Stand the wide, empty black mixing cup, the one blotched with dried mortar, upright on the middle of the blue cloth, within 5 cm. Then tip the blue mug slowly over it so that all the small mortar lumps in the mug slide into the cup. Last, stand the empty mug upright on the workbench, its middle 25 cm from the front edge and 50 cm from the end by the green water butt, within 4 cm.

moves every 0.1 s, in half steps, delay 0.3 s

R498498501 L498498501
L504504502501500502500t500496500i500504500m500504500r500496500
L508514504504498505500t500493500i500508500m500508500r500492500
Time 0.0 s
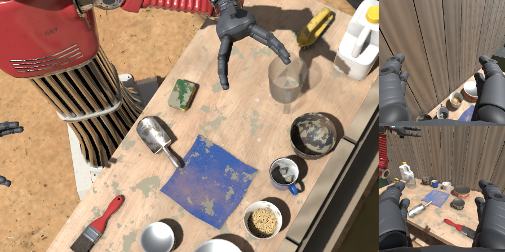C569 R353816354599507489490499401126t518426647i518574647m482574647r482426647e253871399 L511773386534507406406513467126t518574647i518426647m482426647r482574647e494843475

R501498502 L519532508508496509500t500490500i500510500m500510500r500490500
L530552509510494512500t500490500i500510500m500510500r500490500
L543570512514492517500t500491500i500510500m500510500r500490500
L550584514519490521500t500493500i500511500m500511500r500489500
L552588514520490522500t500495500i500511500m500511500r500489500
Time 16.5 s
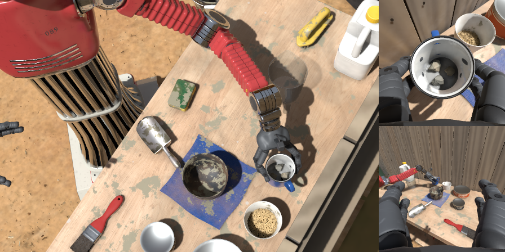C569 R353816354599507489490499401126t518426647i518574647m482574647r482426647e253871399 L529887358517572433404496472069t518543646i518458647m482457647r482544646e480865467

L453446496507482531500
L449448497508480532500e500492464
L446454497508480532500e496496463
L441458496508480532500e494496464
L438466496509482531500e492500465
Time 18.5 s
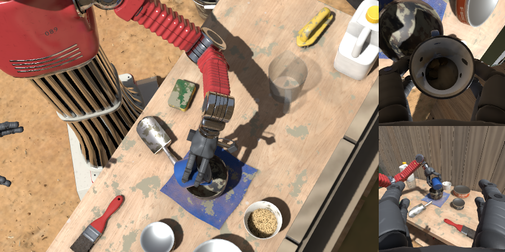C569 R353816354599507489490499401126t518426647i518574647m482574647r482426647e253871399 L468867354465580451489444418069t518543646i518458647m482457647r482544646e477865451

L508504504494500525500
L510502502496500524500e486514498
L510498502495500522500e486512496
L508498504495500522500e489510499
L508498504496500521500e492506499
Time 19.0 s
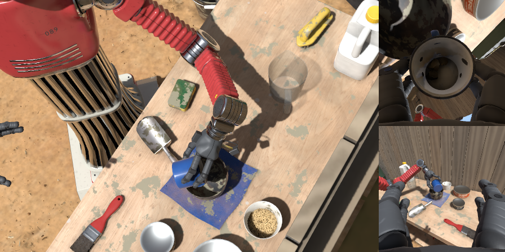C569 R353816354599507489490499401126t518426647i518574647m482574647r482426647e253871399 L465871354448567447508443419069t518543646i518458647m482457647r482544646e471871453

L508500504497500518500e490506498
L508500504495500517500
L508500504497500518500
L508498504497500518500
L507498502495500517500
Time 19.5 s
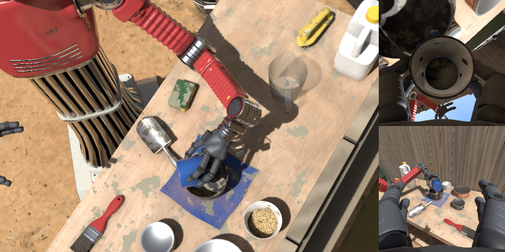C569 R353816354599507489490499401126t518426647i518574647m482574647r482426647e253871399 L467872355435552445520442421069t518543646i518458647m482457647r482544646e468873452

L507500502495500517500
L508498504495500517500
L508498504495500517500
L505498503497500518500
L507498502498500517500
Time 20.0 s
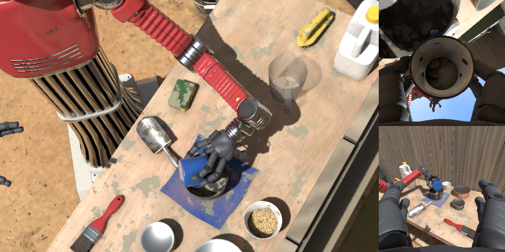C569 R353816354599507489490499401126t518426647i518574647m482574647r482426647e253871399 L469872355428539443530443423069t518543646i518458647m482457647r482544646e466875452

L508496504497500515500
L508496504495500517500
L508496504495500517500
L510496502495500517500
L508496504495500517500
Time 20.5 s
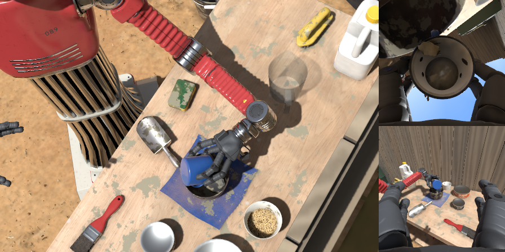C569 R353816354599507489490499401126t518426647i518574647m482574647r482426647e253871399 L471872355422525442539446425069t518543646i518458647m482457647r482544646e465875450

L505496503497500515500
L504496502497500512500
L504496502499500508500
L504496502499500506500
L501496502
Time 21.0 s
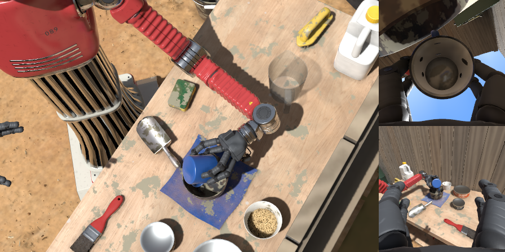C569 R353816354599507489490499401126t518426647i518574647m482574647r482426647e253871399 L473871356420511441547450427069t518543646i518458647m482457647r482544646e464876449

hold
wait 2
L502496506497502497500
L503492510495504491500
L505488519495504484500
L507486525492506478500e526490526
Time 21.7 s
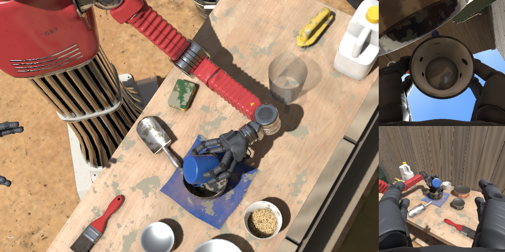C569 R353816354599507489490499401126t518426647i518574647m482574647r482426647e253871399 L474871356419508441548452427069t518543646i518458647m482457647r482544646e464876448

L509486531489510473500e531484529
L510486535486512470500e535480534
L510488538486512470500e535478541
L511490540488510469500e530480540
L511492540487510467500e528480542
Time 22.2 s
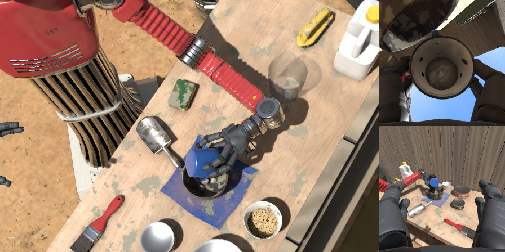C569 R353816354599507490490499401126t518426647i518574647m482574647r482426647e253871399 L476869361418517445535440428069t518543646i518458647m482457647r482544646e469873453

L511496540487512467500e528476544
L511498540488512469500e523480541
L512498537486510470500e514488537
L510502538486510470500e509492534
L511502540487512467500
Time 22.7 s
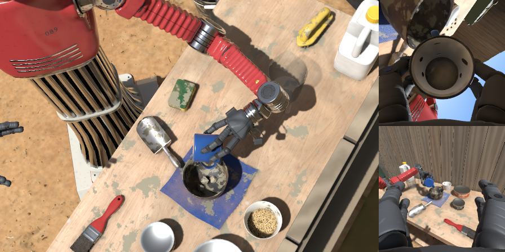C569 R353816354599507490490499401126t518426647i518574647m482574647r482426647e253871399 L479868372421536450507424435069t518543646i518458647m482457647r482544646e477867464

L510502538488512469500
L510504538488510469500
L510506538487510467500
L510506538487512467500
L510508538488512469500
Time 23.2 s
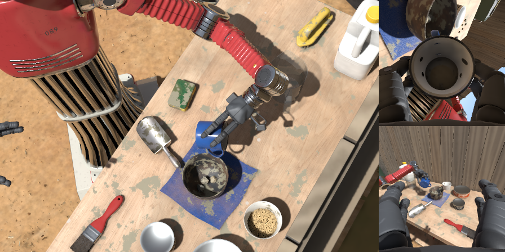C569 R353816354599507490490499401126t518426647i518574647m482574647r482426647e253871399 L482869381428551452480419445069t518543646i518458647m482457647r482544646e480865474

L509510537488510469500
L509510537488510469500
L509510537487512467500
L508512535488512469500
L508514535488510469500
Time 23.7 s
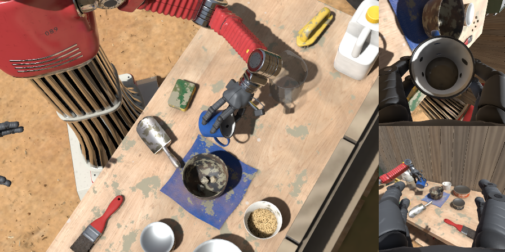C569 R353816354599507490490499401126t518426647i518574647m482574647r482426647e253871399 L485873392443566451448425460069t518543646i518458647m482457647r482544646e479864485

L508514535488510469500e469518535
L508516535488512469500
L509518534488512469500
L509518534488510469500
L506520533488510469500
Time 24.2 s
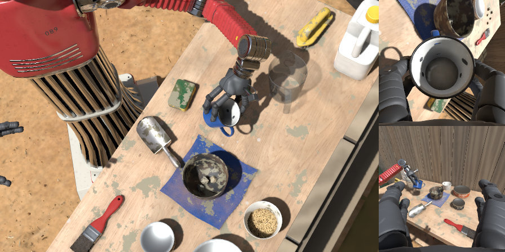C569 R353816354599507490490499401126t518426647i518574647m482574647r482426647e253871399 L488877401458574448426439473069t518543646i518458647m482457647r482544646e473867496

L506522533485510468500
L507522531485510468500
L507524528487510467500
L507526528488510469500
L507528528488510469500
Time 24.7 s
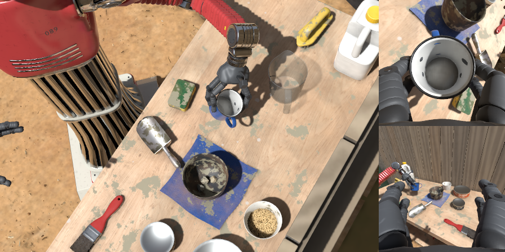C569 R353816354599507490490499401126t518426647i518574647m482574647r482426647e253871399 L491883410477577441407465490069t518543646i518458647m482457647r482544646e462871507

L505534529490510472500
L505540529491508476500
L506540523493504485500e452514513
L505536519495502491500
L504526512
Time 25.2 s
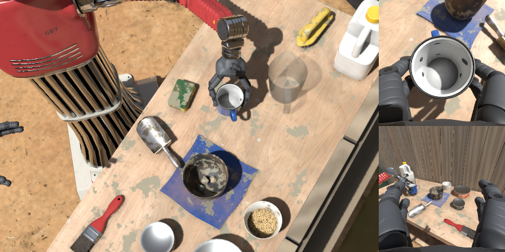C569 R353816354599507490490499401126t518426647i518574647m482574647r482426647e253871399 L494892418493574433400493502069t518543646i518458647m482457647r482544646e448875516

L501514507
L500504503
hold
hold
Lt500488499i500521497m500521497r500480497
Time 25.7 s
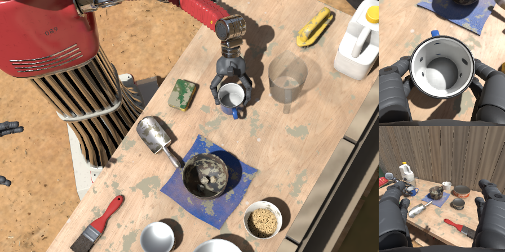C569 R353816354599507489490499401126t518426647i518574647m482574647r482426647e253871399 L495900422498572431400501505069t518543646i518458647m482457647r482544646e439877519

Lt500496500i500507500m500507500r500493500
Lt500501500i500499500m500499500r500501500
hold
Lt500501500r500501500
Lt500501500i500499500m500499500
Lt500503500i500498500m500498500r500503500
Lt500507500i500493500m500493500r500507500
Lt500509500i500490500m500491500r500510500
Lt500508500i500491500m500492500
Lr500504500
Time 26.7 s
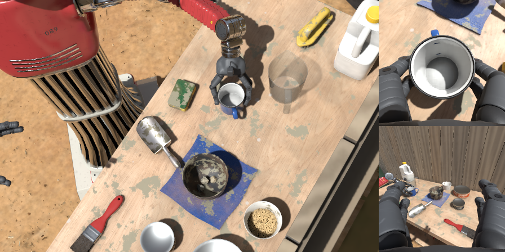C569 R353816354599507489490499401126t518426647i518574647m482574647r482426647e253871399 L495901422498572431400501505076t518547646i518454647m482453647r482548646e439877519

hold
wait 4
L500496503
L501490507t500503500i500496500m500496500r500503500
L500480516t500507500i500493500m500493500r500507500
L500464528504500499500t500510500i500490500m500490500r500510500
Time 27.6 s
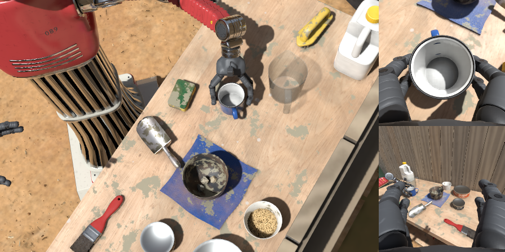C569 R353816354599507489490499401126t518426647i518574647m482574647r482426647e253871399 L495901422498572431400501505095t518556646i518445647m482445647r482556646e439877519

L502448537507500499500t500511500i500489500m500489500r500511500
L503432542513500500500t500510501i500488500m500489500r500511500
L501422540518500501500t500505501m500492500r500508500e542464520
L499422531520500499500t500504500
L499430521518498501500i500499500
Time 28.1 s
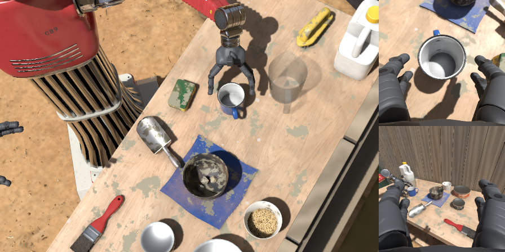C569 R353816354599507489490499401126t518426647i518574647m482574647r482426647e253871399 L495892429498575433400501504120t518568646i518432647m482432647r482568647e441873523

L500450513514498502500
L501468507508500501500
L501484502
L500494500503500500500
hold
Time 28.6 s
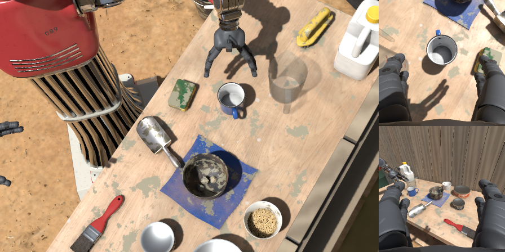C569 R353816354599507489490499401126t518426647i518574647m482574647r482426647e253871399 L495875436499584446400501503126t518574647i518426647m482426647r482574646e453864527

hold
L500498500
hold
hold
hold
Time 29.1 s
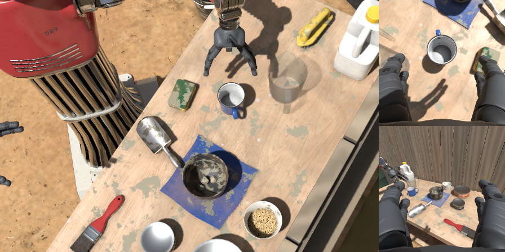C569 R353816354599507489490499401126t518426647i518574647m482574647r482426647e253871399 L495874436499585448400500504126t518574647i518426647m482426647r482574646e455862527

hold
hold
hold
hold
hold
